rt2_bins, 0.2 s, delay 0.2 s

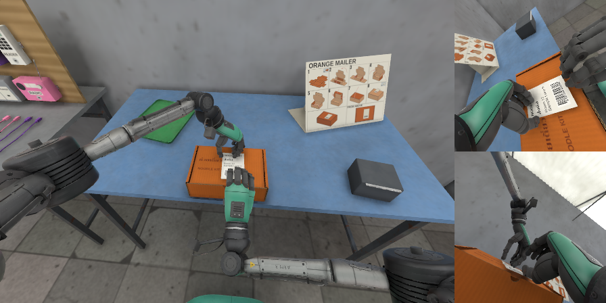R 438 21 119, 94 7 -35, 35 -6 94, 20, tips 15 29 124, 21 65 125, 3 64 125, -12 65 122, -28 68 109. L 549 41 101, -3 14 -99, -25 96 14, 31, tips 15 -24 124, 21 -70 125, 4 -70 125, -13 -71 121, -27 -72 109. Base. Head 5 44. Camera 101 7 585, 69 6 -72, 8 -100 0

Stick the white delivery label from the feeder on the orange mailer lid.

0 129 128 127 128 128 128 200 128 128 128 128 128 128 128 128 128 128 128 128 128 128 128 128 128 128 128 128 128 155 128 128 128 128 128 128 128 128 128 128 128 128 128 128 128 128 128 128 128 128
